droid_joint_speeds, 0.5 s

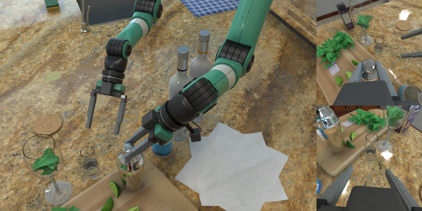R joints -21 9 87 6 -48 -7, 457 -8 103, 66 33 -67, 44 -90 0, 80. L joints 12 29 83 -146 88 126, 504 163 194, 44 -49 -76, -75 -66 0, 32. Torso joints 495. Base. Camera 822 541 845, -52 -47 -71, -67 75 0

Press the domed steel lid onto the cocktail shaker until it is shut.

[0.00, -0.01, 0.01, 0.00, -0.01, 0.00, 0.00, 0.00, -0.02, -0.06, 0.00, -0.06, -0.04, 1.00, -0.001, 0.000, 0.000, 0.000]
